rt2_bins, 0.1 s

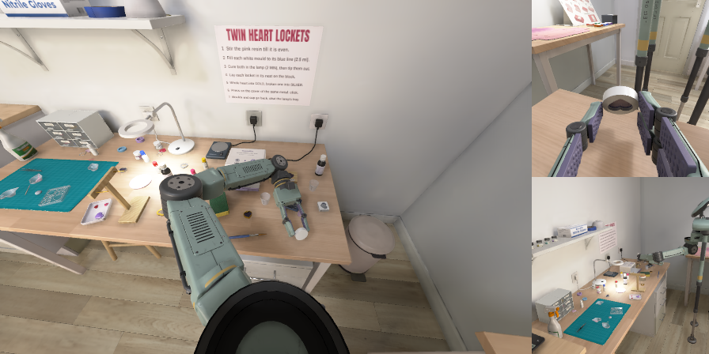R 535 -79 51, -90 -33 -29, -35 94 0, 41. Base. Head 4 45. Camera 237 6 581, 70 5 -71, 7 -100 0

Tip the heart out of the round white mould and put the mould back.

0 128 128 127 128 130 126 181 128 128 128 128 128
